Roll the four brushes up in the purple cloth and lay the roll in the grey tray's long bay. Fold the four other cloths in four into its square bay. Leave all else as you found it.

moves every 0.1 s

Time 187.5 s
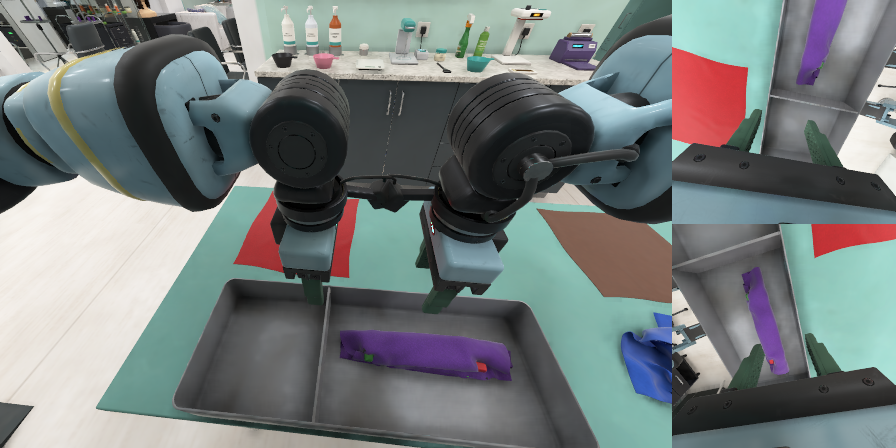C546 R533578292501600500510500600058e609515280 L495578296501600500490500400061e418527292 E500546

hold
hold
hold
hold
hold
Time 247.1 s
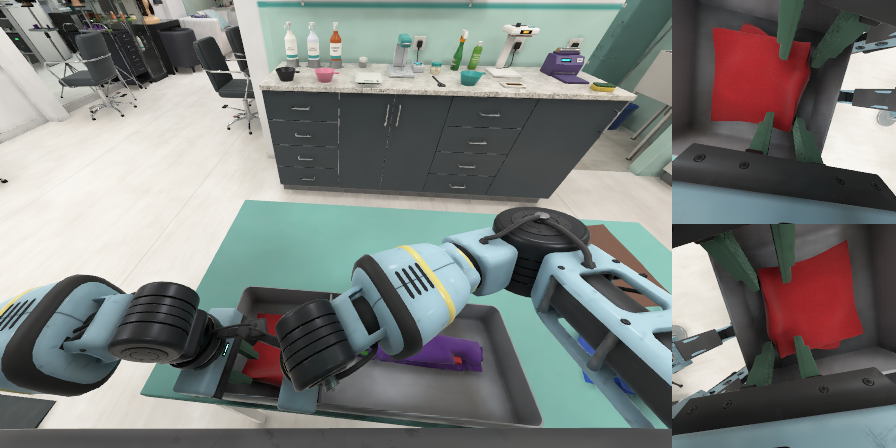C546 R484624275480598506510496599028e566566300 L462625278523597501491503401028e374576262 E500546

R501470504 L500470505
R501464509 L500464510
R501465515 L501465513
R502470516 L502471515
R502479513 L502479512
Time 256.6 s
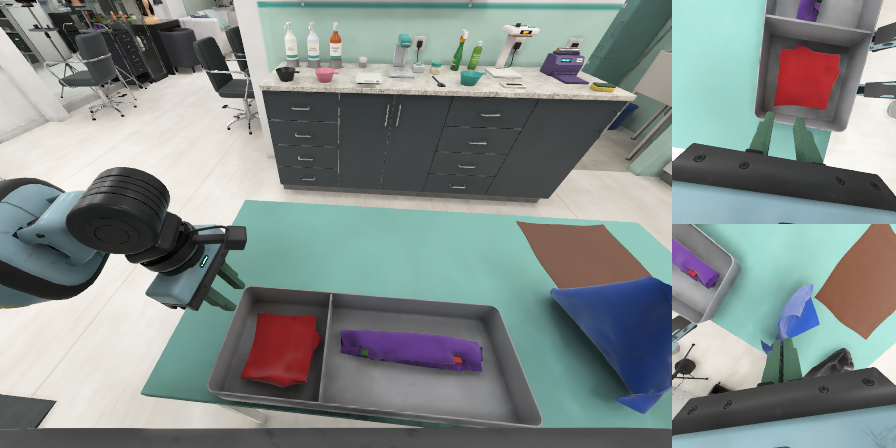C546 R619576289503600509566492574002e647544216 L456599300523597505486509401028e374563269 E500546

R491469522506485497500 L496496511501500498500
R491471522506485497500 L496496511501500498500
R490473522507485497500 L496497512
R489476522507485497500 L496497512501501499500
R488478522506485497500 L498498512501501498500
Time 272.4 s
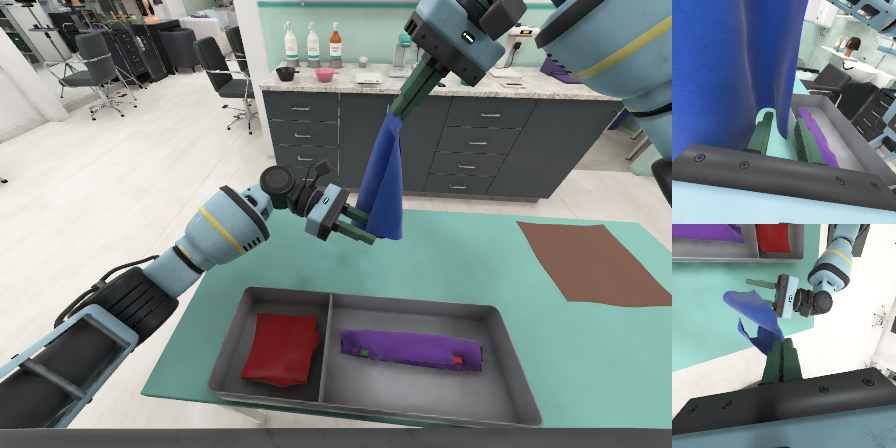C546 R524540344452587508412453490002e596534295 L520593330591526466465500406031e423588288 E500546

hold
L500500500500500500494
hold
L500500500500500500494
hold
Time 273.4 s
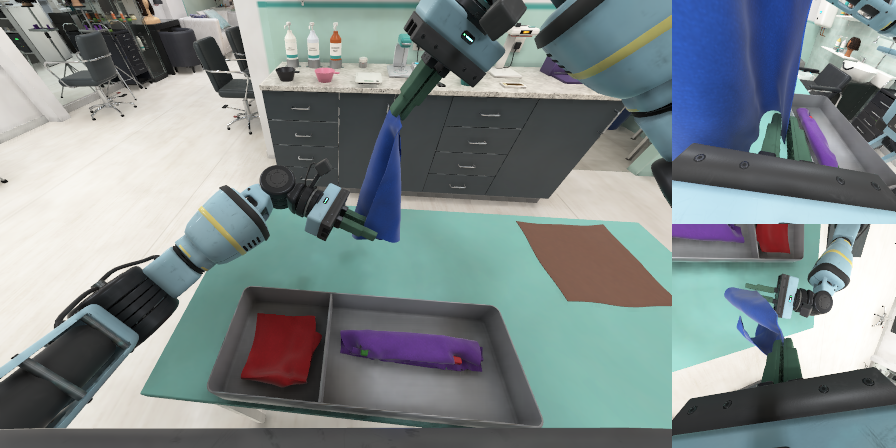C546 R524540344452587508412453490002e596534295 L520593330591526466465500406010e423588288 E500546

hold
L500500500500500500497
L500500500
hold
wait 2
L500500500500500500504
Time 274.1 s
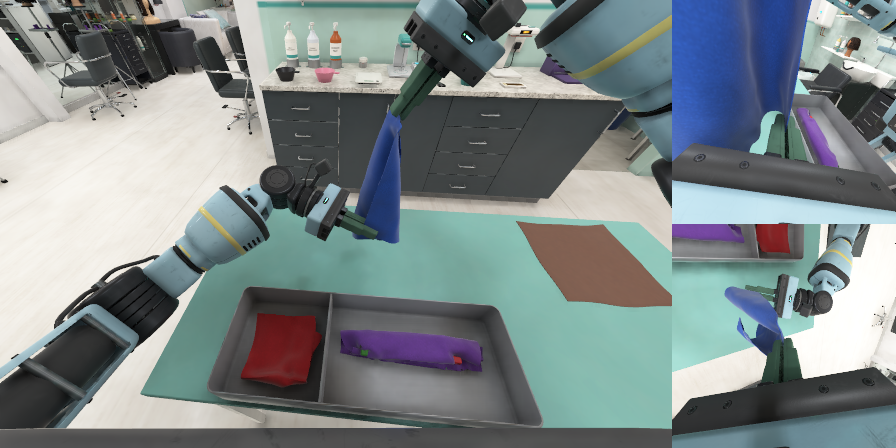C546 R524540344452587508412453490002e596534295 L520593330591526466465500406002e423588288 E500546

hold
hold
hold
hold
R500499499500503501500 L493496501502499503500
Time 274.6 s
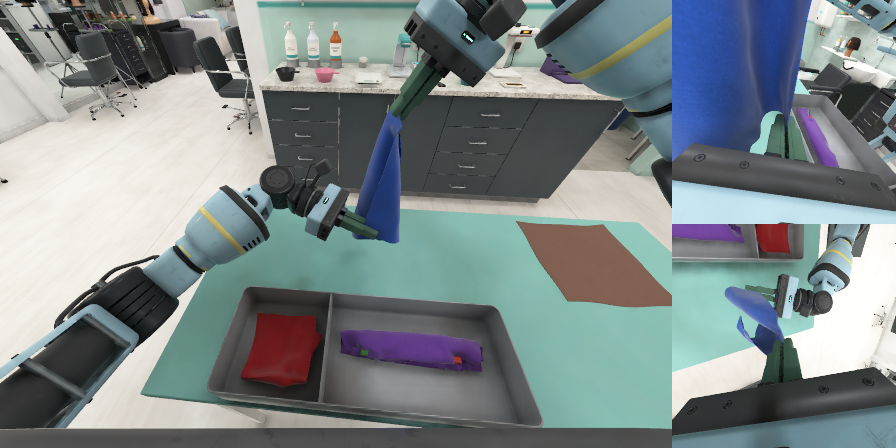C546 R524540344452587508412453490002e596534295 L520593330591526466465500406002e423588288 E500546

R499498498500507502500 L484492501504498505500
R498498497499510502500 L476488502506496508500
R498498496498513502500 L471486502507495510500
R497498496498514503500 L468483502508495511500
R497498496497515503500 L468483502507496512500
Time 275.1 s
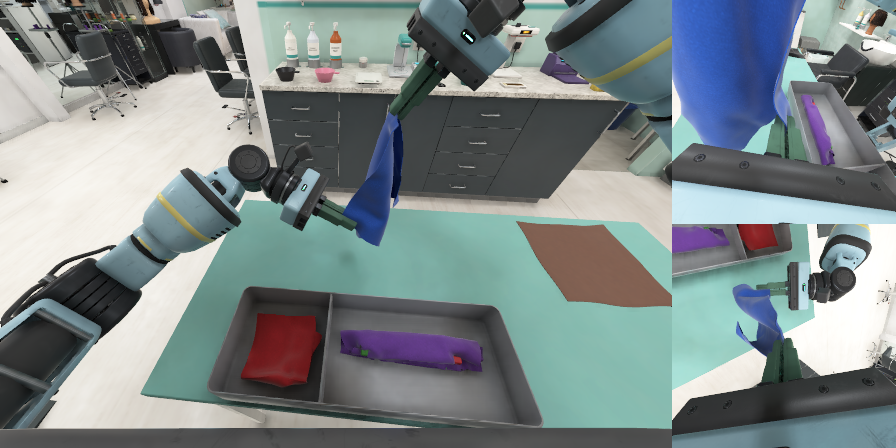C546 R523539342451586516414450509002e599535294 L507586331587543477472506404002e409581288 E500546

R497499496496515503500 L469483503506496513500e473474500
R497500496496515503500e506496496 L469483503505496513500e476472500
R496501496496515503500 L470483503504496513500
R495500495495515504500 L471482502503496513500
R495502496494515504500 L472483503503497513500
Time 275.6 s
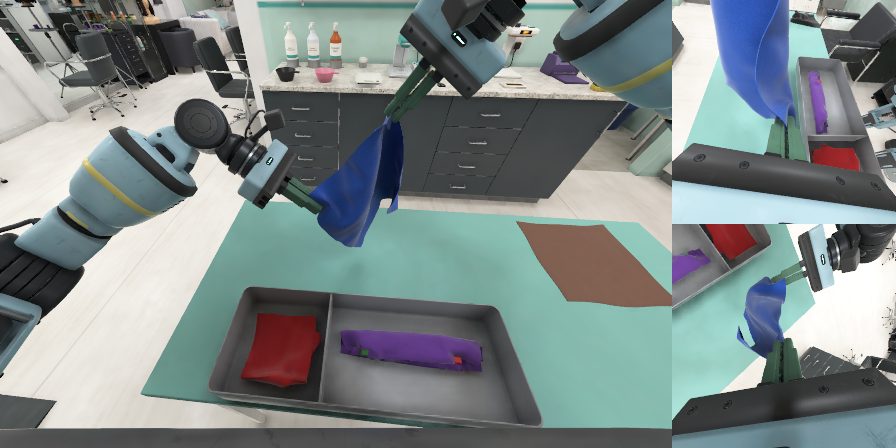C546 R521539340452585523423447536002e601534293 L491577332576564488478508403002e398568288 E500546

R496503496493514504500 L473483503503497513500
R495504496493514504500 L475484503502497513500
R494504496493514504500 L476484503501497513500
R493505495492513504500 L476486502501497514500
R493506494492513505500 L477488502501497515500
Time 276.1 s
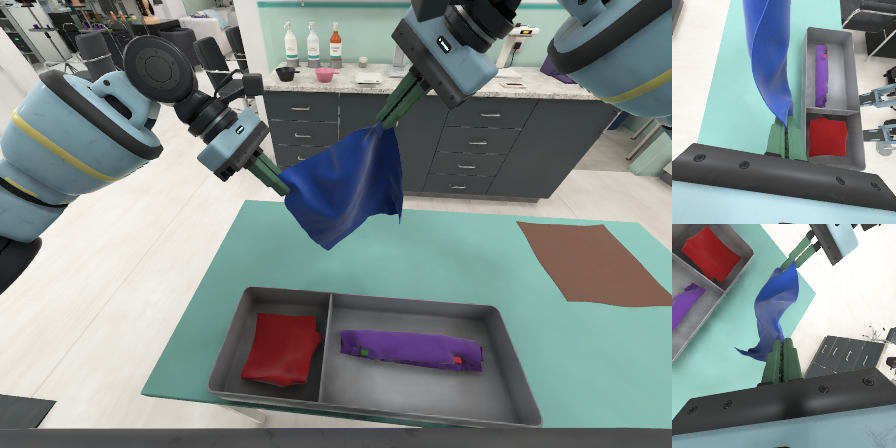C546 R518541338452584525440448561002e601534293 L477568333559581494481506402002e394555288 E500546

R493508494491513505500 L478490501501497515500
R493509494491512505500 L479490501501497515500e500478501
R492511493490512506500 L480491501501498515500e501477501
R491512493490511506500 L481491501501498514500
R491514493490511506500 L482493500500498514500
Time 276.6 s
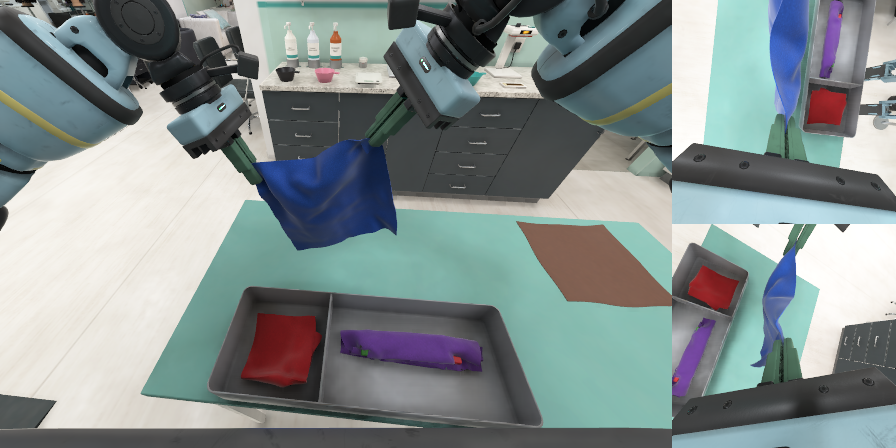C546 R514546334450584521461456581002e601537293 L465563334535594497485503401002e394544289 E500546

R491515493490511506500 L482495500500498514500e502481500
R492516493490512505500 L483498501501498513500e500478498
R492516493490512505500 L484500500501498512500e498478496
R492518492490511505500 L484502500501498511500e497481495
R492520493489511504500 L486504499501498510500e497484495
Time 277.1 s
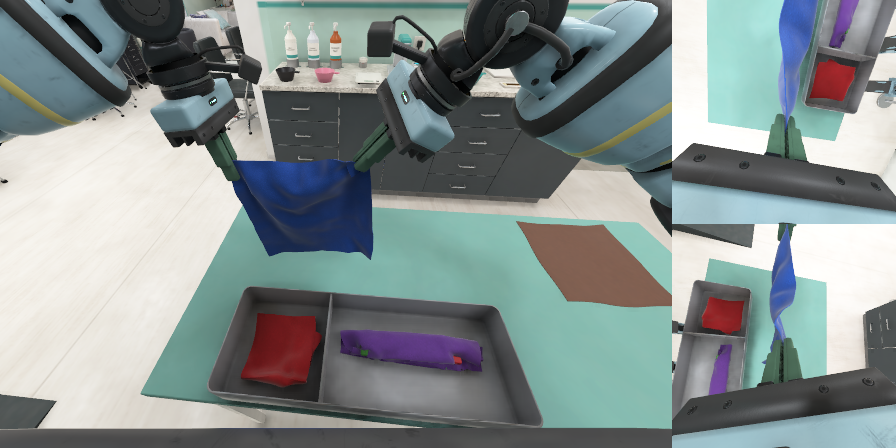C546 R509555330446582517484470594002e602543293 L456562334512599499488500401002e394533288 E500546

R492518494490510504500 L488503499501498509500e499484496
R493517494492509503500 L490504500500499507500e499490497
R496514495494507502500 L493504500500499505500e500495499
R497510497496504502500 L495504500500499504500
R498504499498502501500
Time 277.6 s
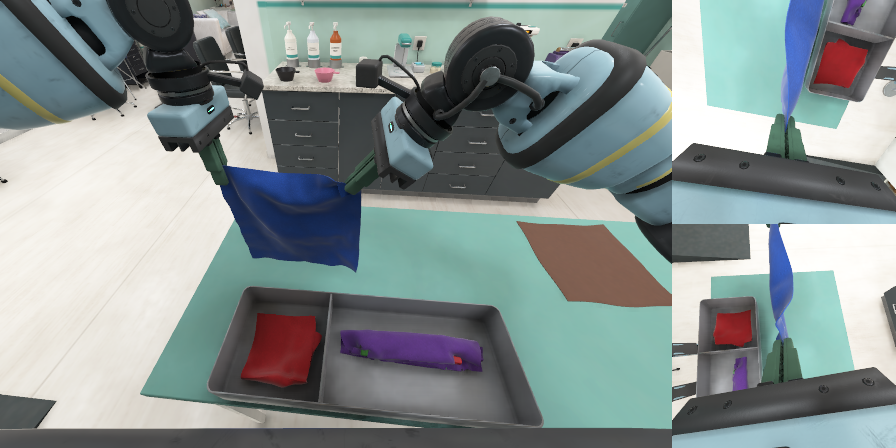C546 R506563327444582514500483599002e602547293 L451563333500600500490500400002e394528286 E500546

hold
R500500500
hold
hold
hold
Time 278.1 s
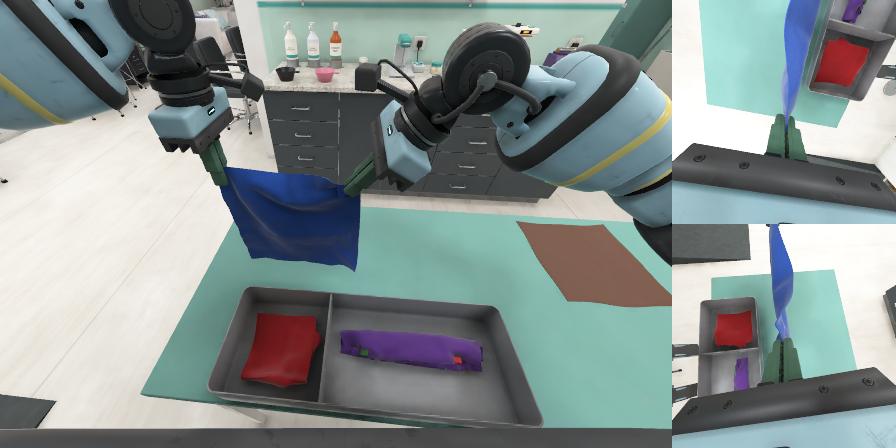C546 R506564327444582514500483599002e602548293 L451564333500600500491499400002e394529286 E500546

hold
hold
hold
hold
hold
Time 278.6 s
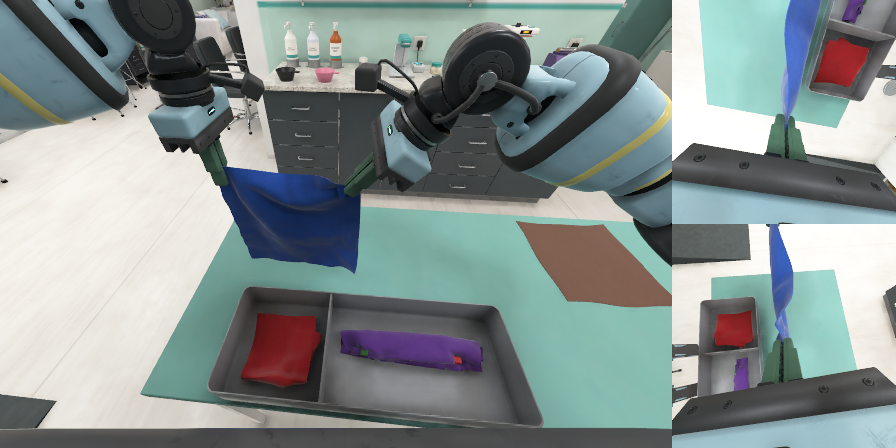C546 R506564327444582514500483599002e602548293 L451564333500600500491499400002e394529286 E500546

hold
hold
R500503496498501500500 L499503496
R500507493496501500500 L498508492
R500513490495501500500 L497513490
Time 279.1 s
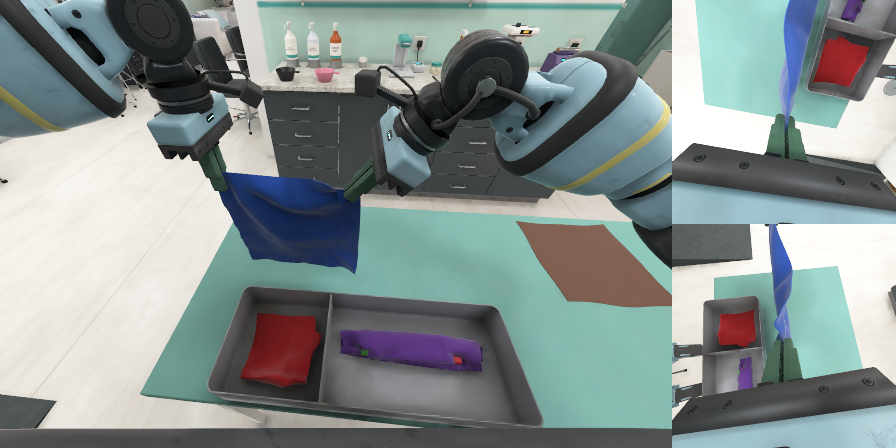C546 R506566325444582511501487599002e603548293 L451566331500600500491500400002e392529286 E500546

R501517490494501499500 L496517490
R501519492494501499500 L496520492500500500500
R501520495495500499500 L497520495
R501520500497500499500 L499520500
R502520506498501498500 L501519506
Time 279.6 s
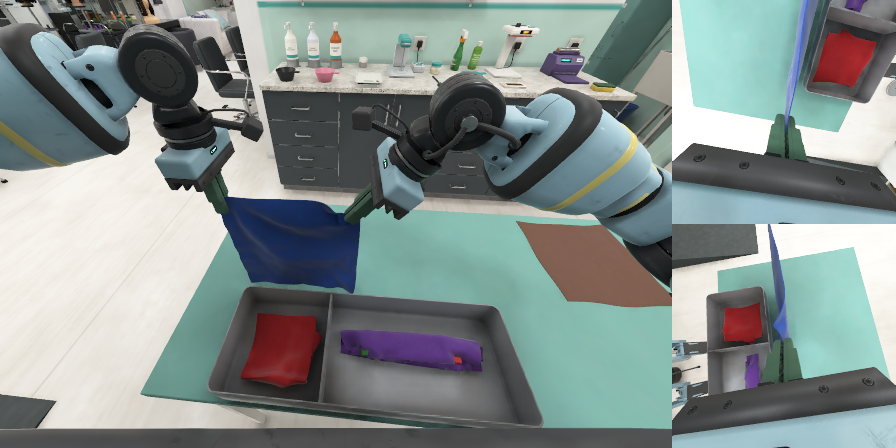C546 R507576323446584505502495600002e603553292 L450576329500600500490500400002e389535284 E500546

R502518511 L502518511
R501517514500500498500 L501517514501500499500
R501516515501500498500 L502516515e505504504
R501515516502500498500 L502515516502500500500
R502514517503500499500 L502514517503499500500
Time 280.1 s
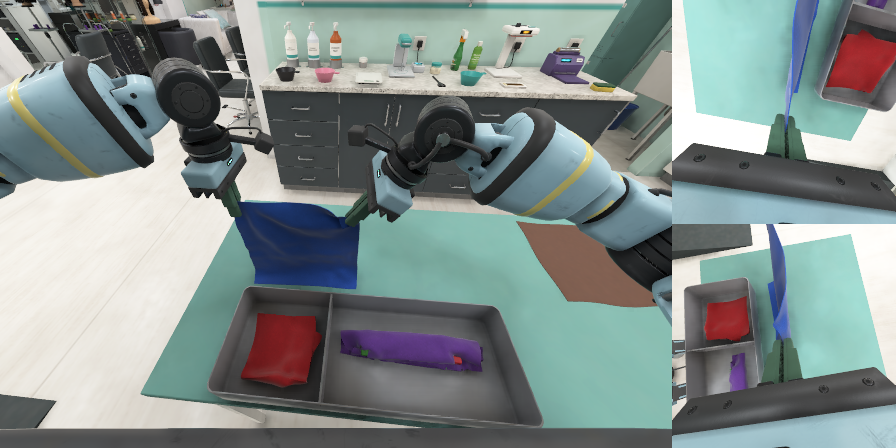C546 R507585331449586506502494600002e601557293 L450585337500600502490502400002e391538286 E500546

R502515517503500499500 L502515517503499500500
R502515517503500499500 L502514518503500499500
R502515517503500498500 L502514518504500499500
R502514517503501498500 L502515517
R502514517 L502515517503500500500
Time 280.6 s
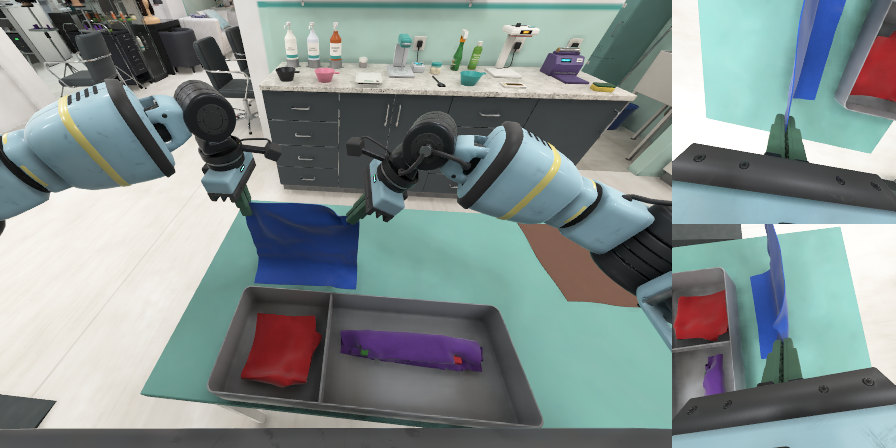C546 R508593340451586511502489599002e599560294 L451593346501600507491507401002e394542289 E500546

R502515517502500499500 L502514517503500500500
R502515517502500498500 L502515517503500500500
R501515517502500498500 L502515516
R501515516502500498500 L502515516502500500500
R502515516503501498500 L502515517503500499500
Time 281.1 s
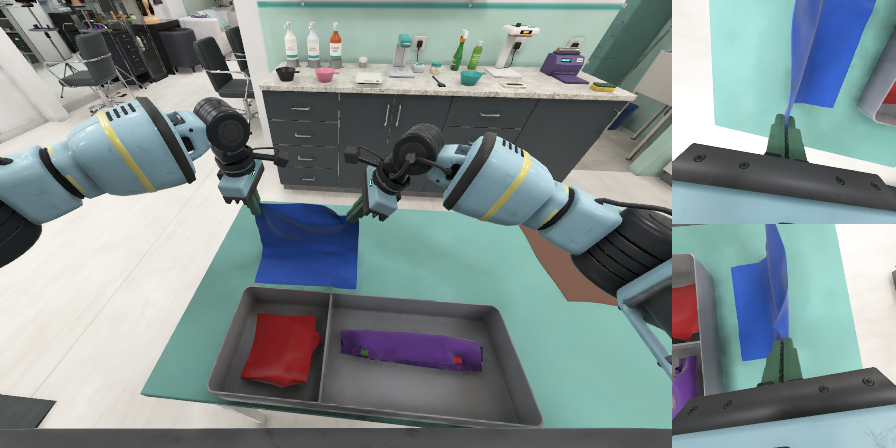C546 R509601349454588514502485599002e595562295 L452602355501599511490511401002e399547292 E500546

R502514517 L502514517
R501513515502500499500 L501513515502499500500e509503504
R501512513 L502512513502499500500
R501509509501501499500 L501508510502500500500
R501506506501501499500 L501506506
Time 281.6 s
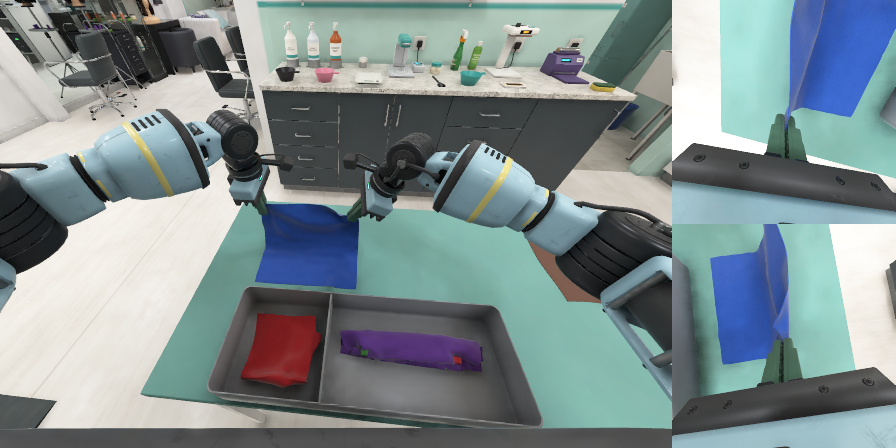C546 R510607356455588516502483598002e591565296 L453608362501599514491514401002e404549294 E500546

hold
L500501501
R500500501
hold
R500500500
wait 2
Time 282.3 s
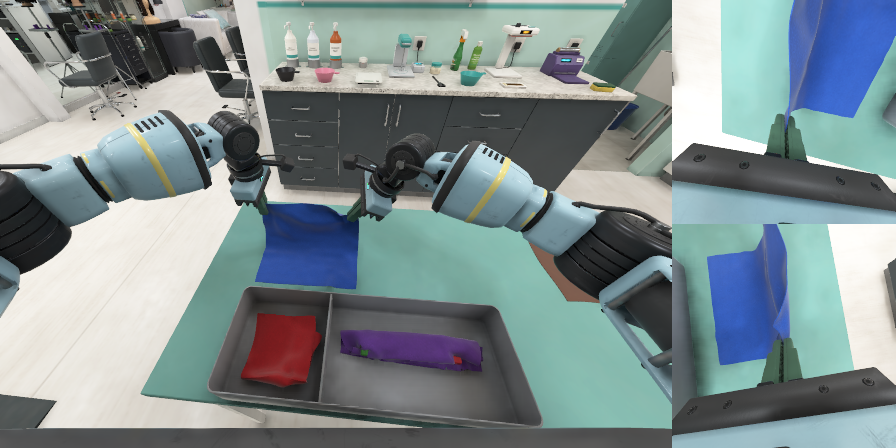C546 R510608356456588517502482598002e591565296 L453608362501599514491514401002e404550294 E500546

R500500496502499498500 L499500495502500500500
R500501490503498497500 L499501490505500499500
R499502485505497496500 L498502485506500499500
R499504482506497495500e510496497 L497504482507500499500
R499505481506498495500 L498506480507500499500
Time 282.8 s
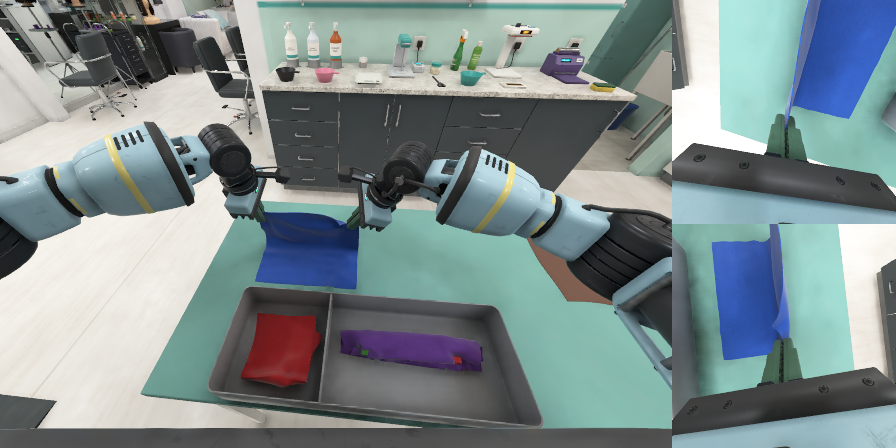C546 R510609350461589523497474597002e594564295 L452609355502597524491524403002e396550290 E500546

R499506481506499496500 L498507480506500499500
R498509481505500496500 L498509481505500499500
R498511482505501496500 L498510482505500499500
R498512482504501496500 L498512482505500499500e487503490
R498512482504501496500 L498513483504500500500
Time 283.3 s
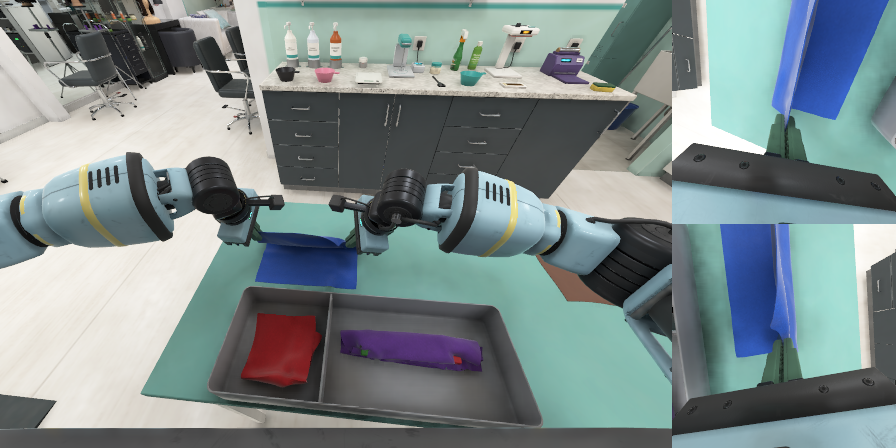C546 R509614340468589531495466594002e597565293 L451615345504594534491534406002e387553283 E500546

R498513483503502496500 L498513484503500500500
R498515484502502496500 L498515484503500500500
R498516485502501496500 L498515484
R498516485501501496500 L498515485502500499500
R499514486501501496500 L499514487
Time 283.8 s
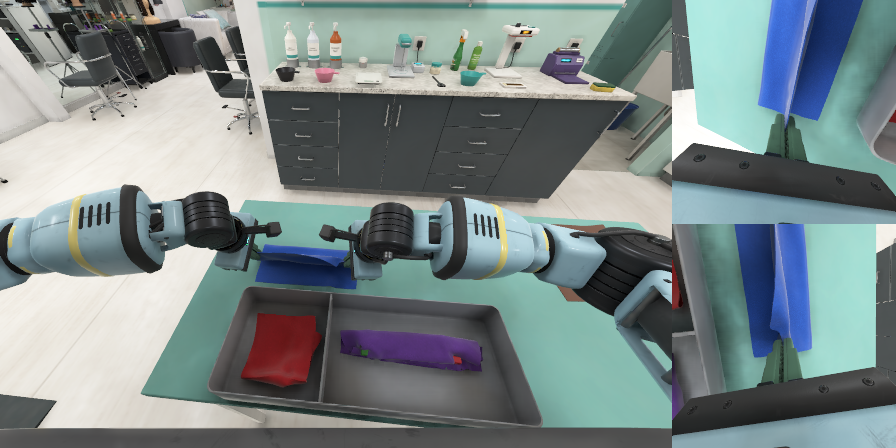C546 R508622331475590535495463593002e596569293 L450623337504592538491538408002e382557279 E500546

R499512488500501496500 L499513489500500500500
R499510492500501497500 L499510491
R499507494 L499507494
L500503497
R500501499
